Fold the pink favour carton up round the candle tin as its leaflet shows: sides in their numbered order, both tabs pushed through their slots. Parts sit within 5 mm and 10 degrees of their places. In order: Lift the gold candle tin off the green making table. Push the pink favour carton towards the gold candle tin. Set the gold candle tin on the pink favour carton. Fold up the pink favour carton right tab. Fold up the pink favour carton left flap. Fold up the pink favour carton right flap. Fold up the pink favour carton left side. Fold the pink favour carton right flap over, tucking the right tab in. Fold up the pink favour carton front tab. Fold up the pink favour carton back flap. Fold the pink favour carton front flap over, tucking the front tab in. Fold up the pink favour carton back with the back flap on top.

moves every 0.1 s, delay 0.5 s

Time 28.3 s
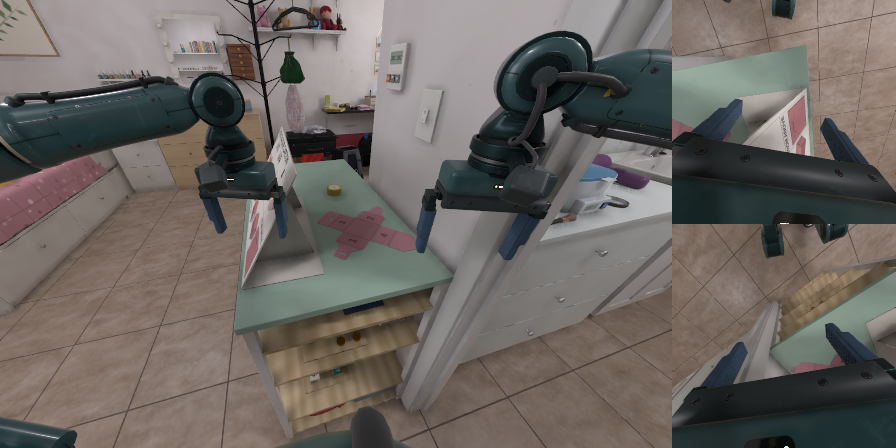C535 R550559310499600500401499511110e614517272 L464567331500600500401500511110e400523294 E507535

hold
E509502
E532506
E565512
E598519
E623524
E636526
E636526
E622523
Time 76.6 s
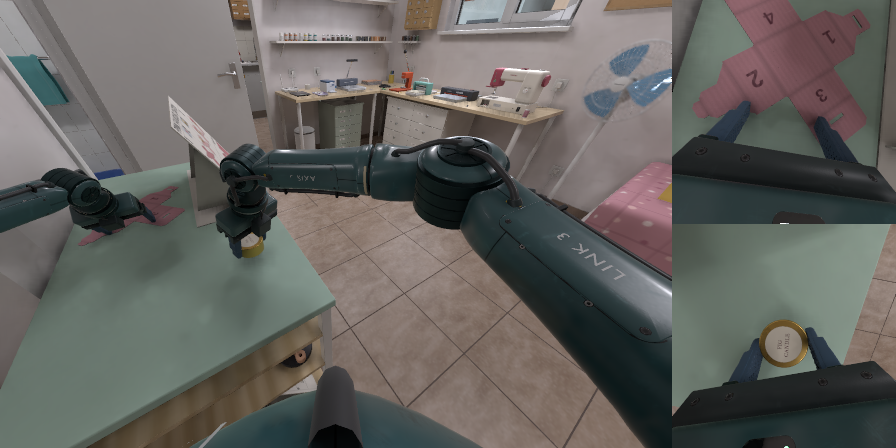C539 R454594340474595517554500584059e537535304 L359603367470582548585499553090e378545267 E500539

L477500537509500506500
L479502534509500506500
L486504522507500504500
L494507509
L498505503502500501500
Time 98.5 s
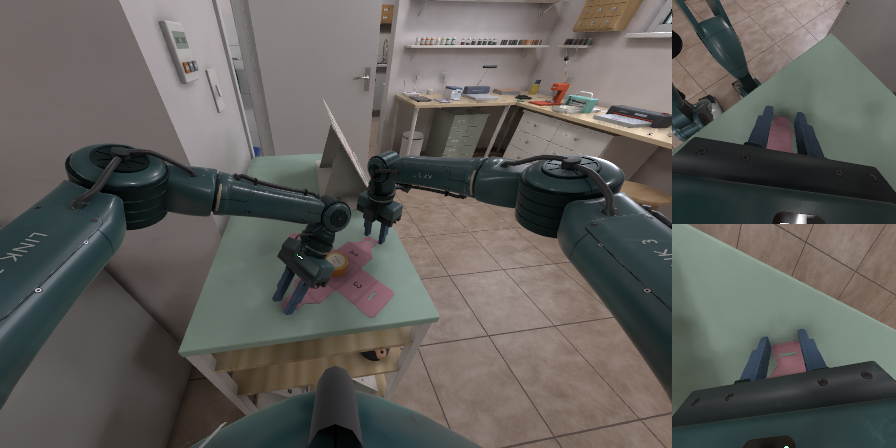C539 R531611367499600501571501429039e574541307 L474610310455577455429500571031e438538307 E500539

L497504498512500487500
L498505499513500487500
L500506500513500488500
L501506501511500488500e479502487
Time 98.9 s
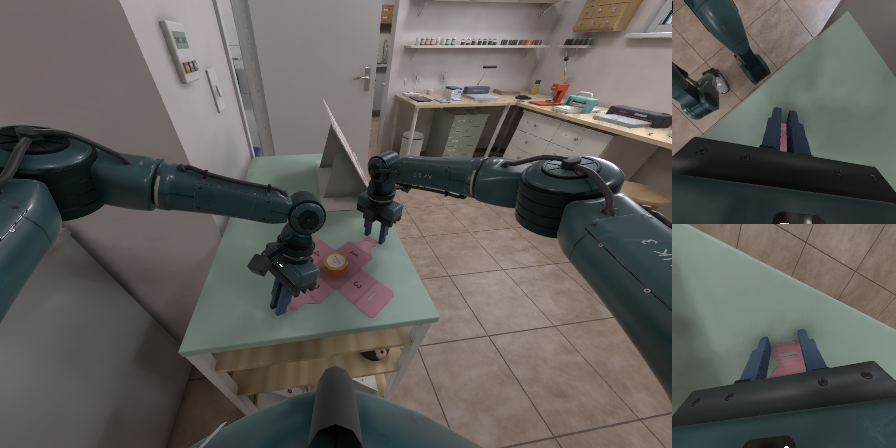C539 R531611367499600501571501429039e574541307 L473610308472592472429500571005e423532303 E500539

L502504502506500492500
L502501503
L503500503
L504500503
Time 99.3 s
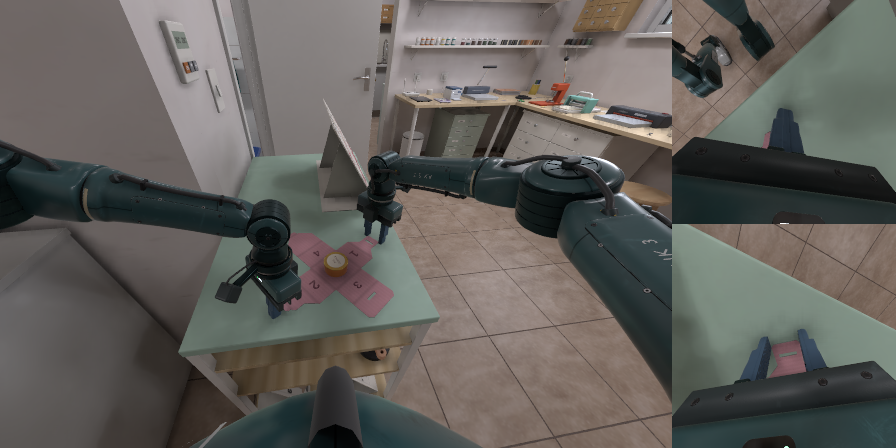C539 R531611367499600501571501429039e574541307 L472612307491599492429500571000e409531297 E500539

L504498504
L504497504
L505497505
L506499507501500500500
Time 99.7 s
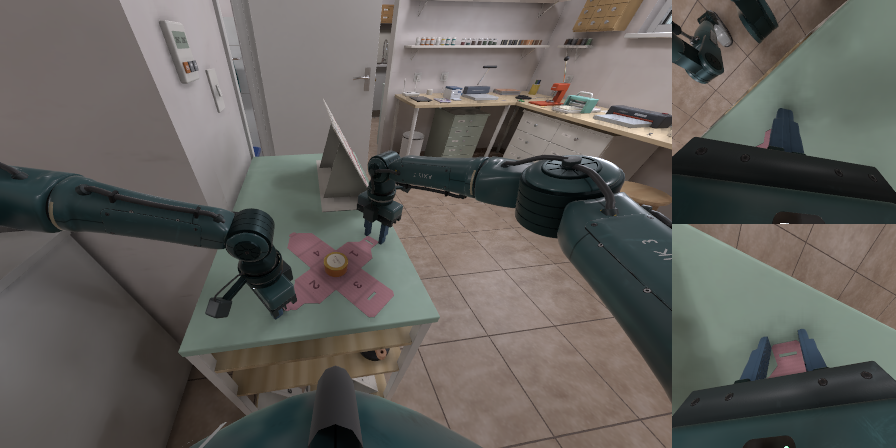C539 R531611367499600501571501429039e574541307 L473613308500600500429500571000e403531294 E500539

L506501507
L507501507
L508501508
L508502508
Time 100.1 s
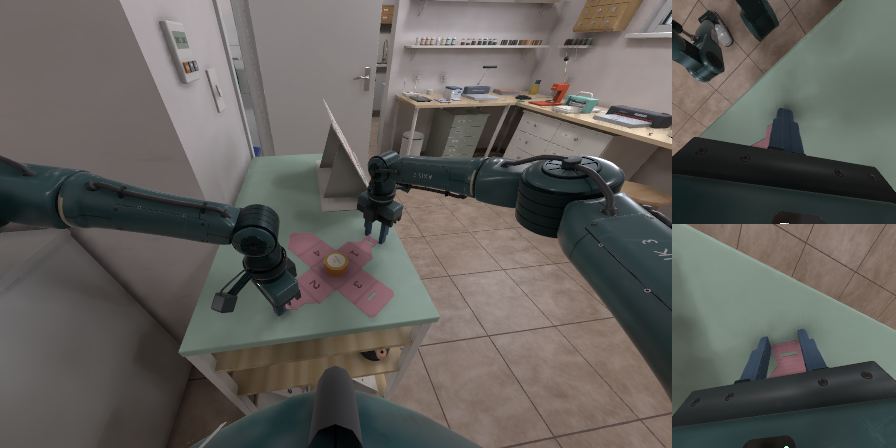C539 R531611367500600501571501429039e574541307 L474612309500600499429500571000e405531295 E500539

L507501508
L507500507
L508501507
L507501507
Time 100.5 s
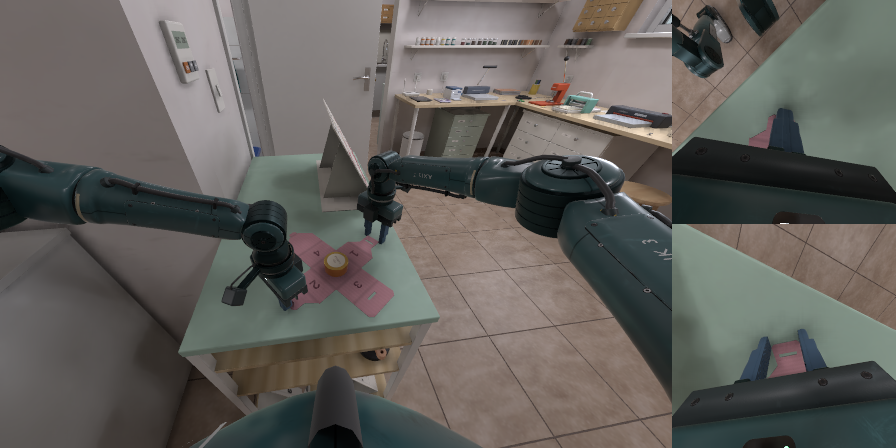C539 R531611367500600501571501429039e574541307 L477612312500600500429500571000e408531296 E500539

L504504505
L501507502
L500506500
hold
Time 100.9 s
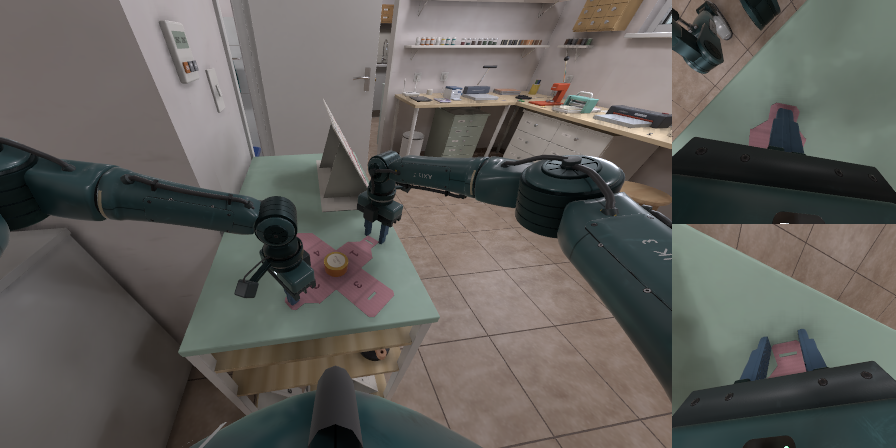C539 R531611367500600501571501429039e574541307 L480612315500600500429500571000e411532298 E500539

hold
hold
hold
hold
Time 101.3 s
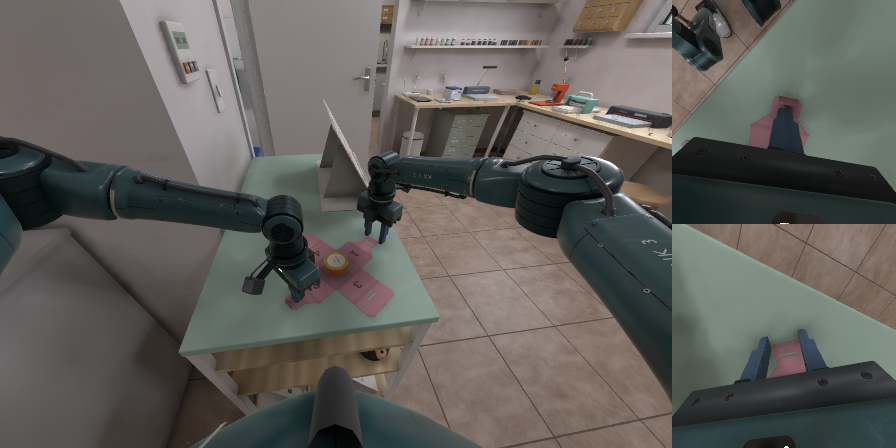C539 R531611367500600501571501429039e574541307 L482613317500600500429500571000e414533300 E500539

hold
R500498500
R499493500
R499488499501500499500
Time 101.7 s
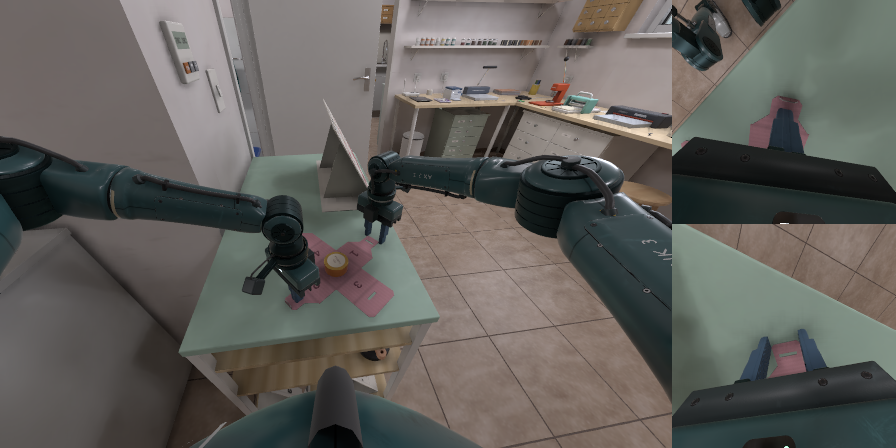C539 R531611367500600501571501429039e574541307 L482613317500600500429500571000e414533300 E500539

R498488499503500497500
R498490499507499493500
R497491499511499490500e496480499
R496491498512499489500
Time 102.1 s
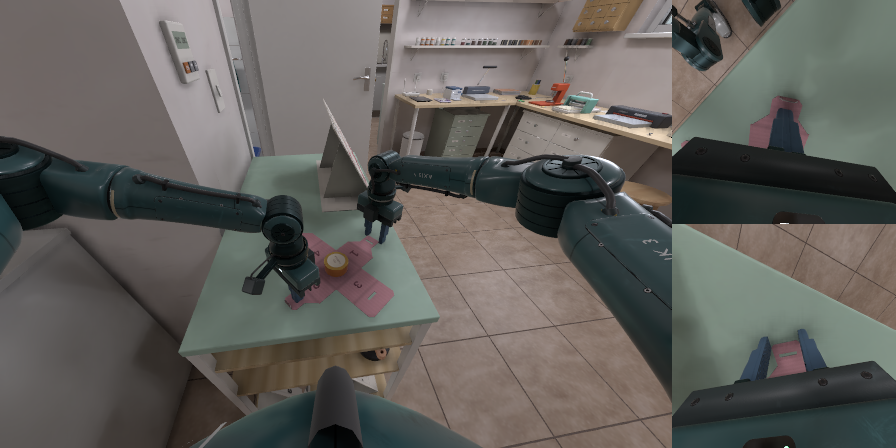C539 R531611367500600501571501429039e574541307 L482613317500600500430500571000e414533300 E500539

R495491497512500489500
R495491496511500489500
R493490495511500489500
R491490493509500490500
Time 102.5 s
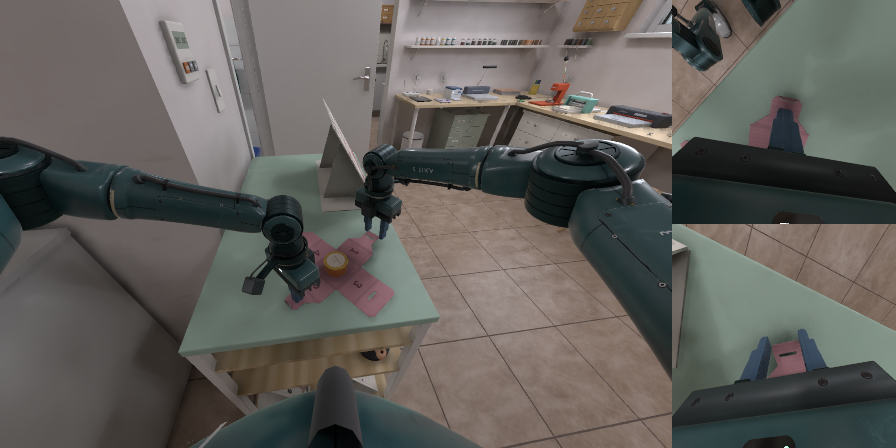C539 R531606366508599510571501430039e575536306 L482613317500600500430500571000e413533300 E500539

R490489492507500493500
R490490492504499496505
R490492492
R489494490498500502500
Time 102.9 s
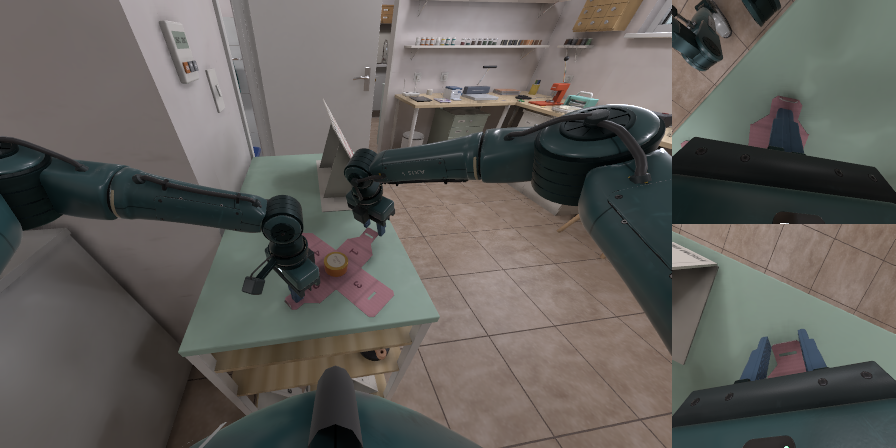C539 R530601365526592528571501430039e571528306 L482613317500600500429500571000e413533300 E500539

R488494489495500505500
R488496489494500506500
R488499489493500507500
R487502488492500508500
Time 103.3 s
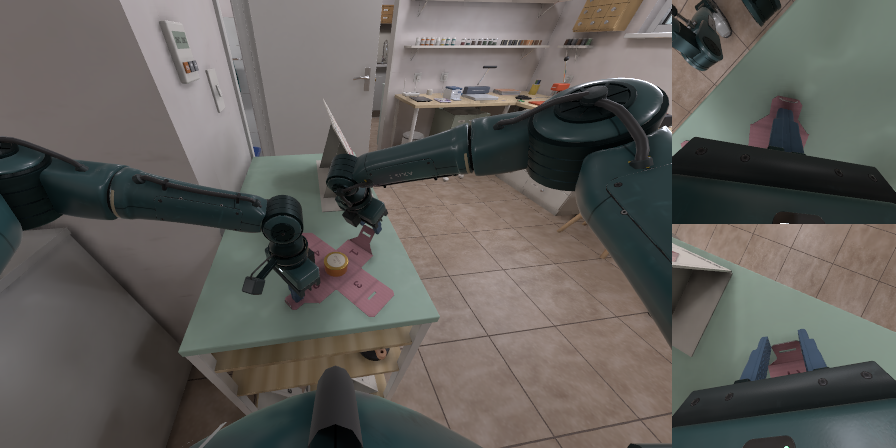C539 R527597362535586536571501430039e566522305 L482613317500600500429500571000e414533300 E500539

R487505488492500508500
R487509488491500509500
R487512488490501510500
R488514488490501510500
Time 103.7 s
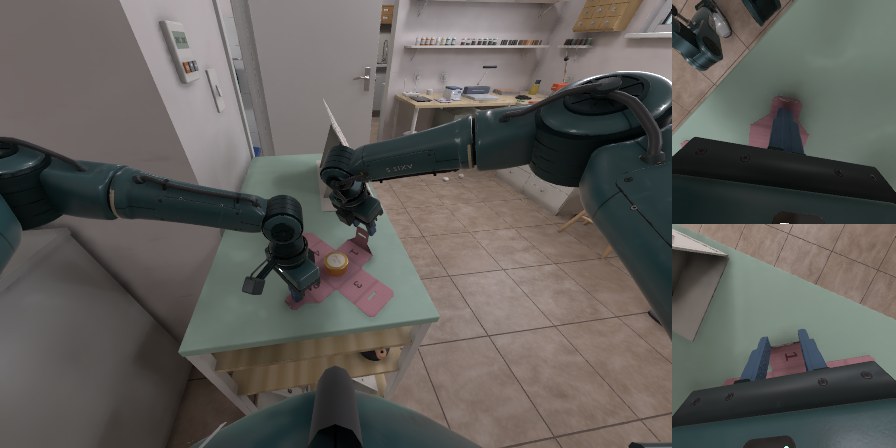C539 R522595357529591531571501430040e566521304 L482613317500600500429500571000e413533300 E500539

R489515489489500511500
R492506493488500512500
R494494495488500512500
R494489494488500511500
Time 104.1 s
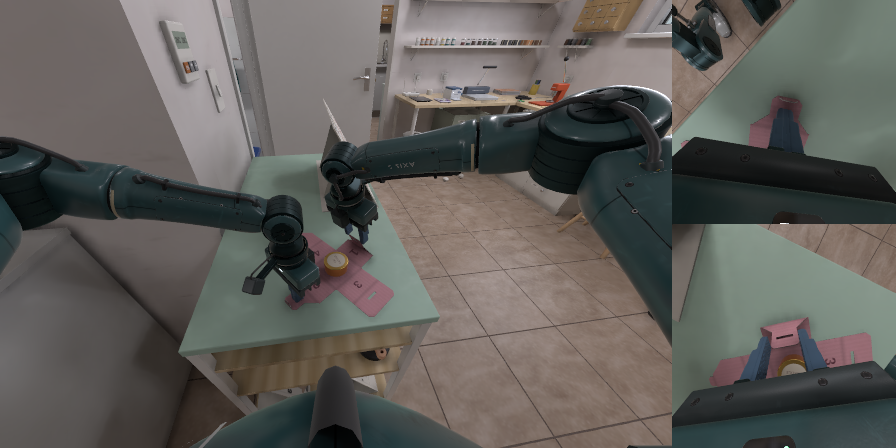C539 R516597351517597518571501430040e568524305 L482613317500600500429500571000e414533300 E500539

R492489492489500511500
R489493490490500511500
R487497488490500510500
R486502486491501509500
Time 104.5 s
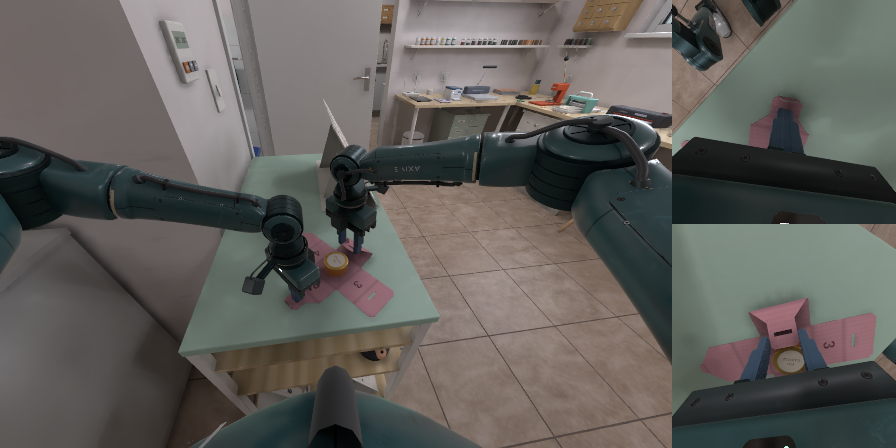C539 R512601347503600504571501430040e572530306 L482613317500600500429500571000e413533300 E500539

R488505488492501507511
R493504493495500504500
R497502497
hold
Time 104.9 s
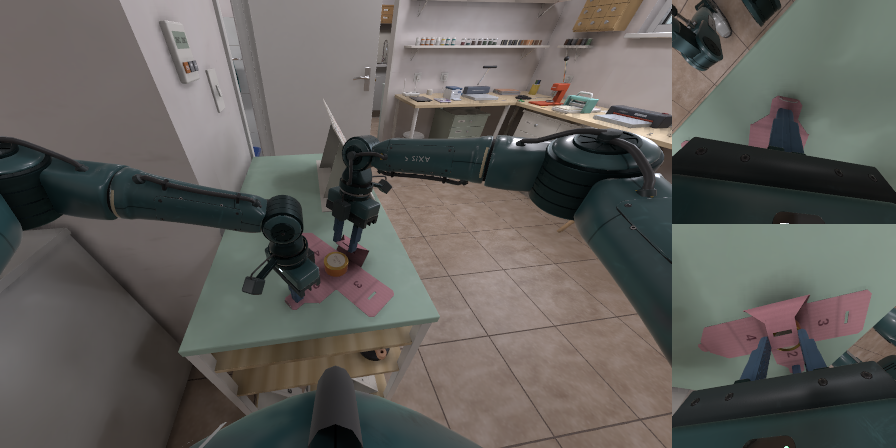C539 R508596343484598486571501430039e575533306 L482613317500600500429500571000e413533300 E500539

R502500502499500501540
R508498509499500501540
R514495515498500501540
R517495517497500502536
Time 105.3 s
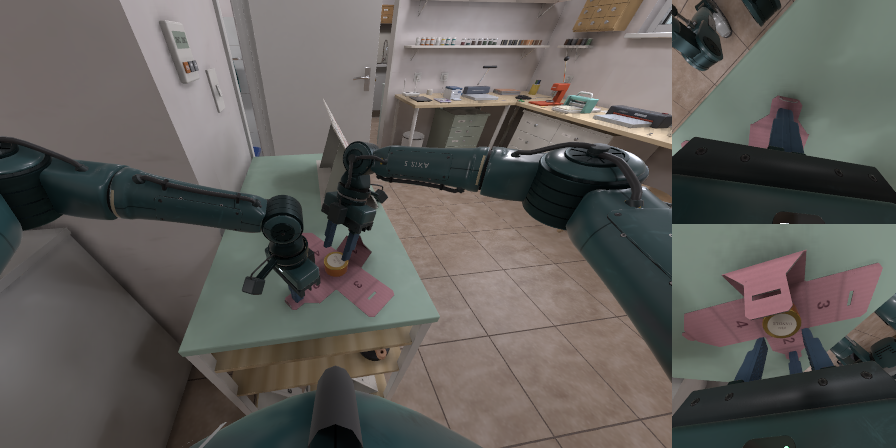C539 R503597339476594477571501429049e576537306 L482613317500600500429500571000e414533300 E500539

R518498518496500503500
R518500518494500504500
R516502518493500506500
R515506517492500507500
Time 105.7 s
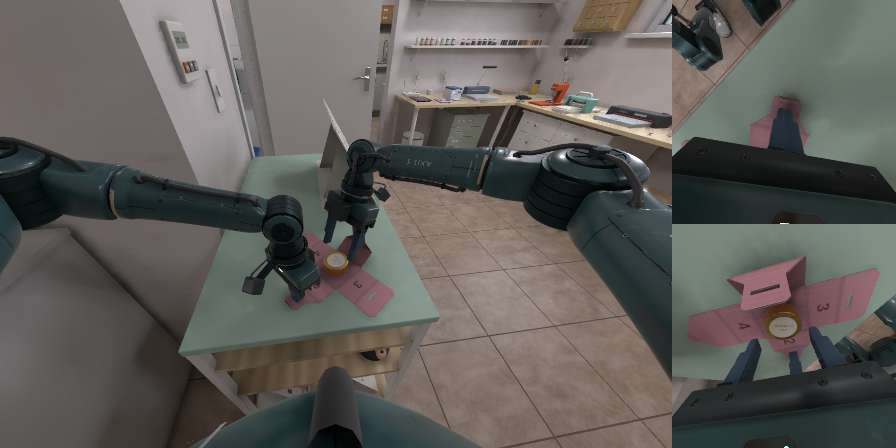C539 R506596341475594476571501429072e576538306 L482613317500600500429500571000e414533300 E500539

R514508514492500508500
R510514511491500510500
R507518507490500510500
R504513504493500506500
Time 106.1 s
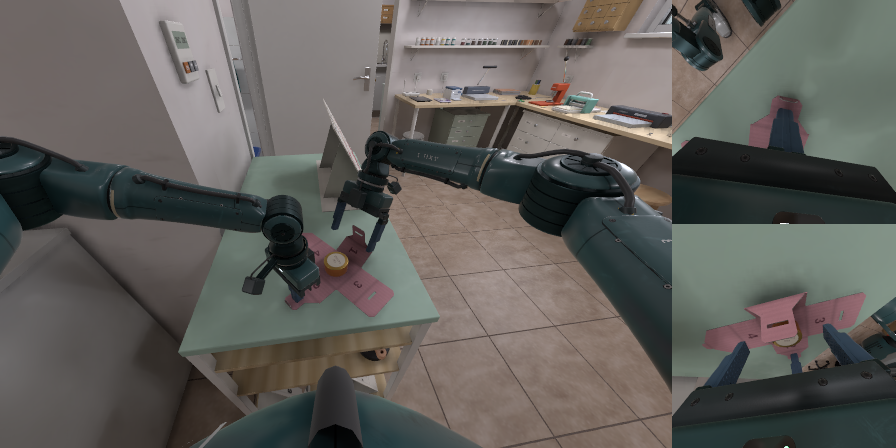C539 R513595349469590469571500429104e576540307 L482613317500600500429500571000e414533300 E500539

hold
hold
hold
hold
